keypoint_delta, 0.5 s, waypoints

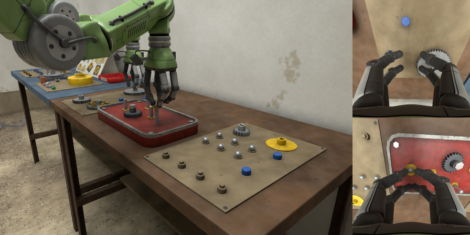R -45 199 729, 0 100 0, -68 0 73, 12, tips 18 -13 146, 18 14 146, -18 7 144, -18 -6 144. L -185 236 1154, 0 100 0, -63 0 78, 35, tips 18 25 146, 18 -25 147, -18 -25 147, -18 26 146. Base. Camera 1082, 0 32 95, 100 1 0

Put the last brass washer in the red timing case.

R500533500492500508507500492t500509496i500486494m500495498r500506497 L500500500497500503503500496t500500500i500500500m500500500r500500500 B500500500
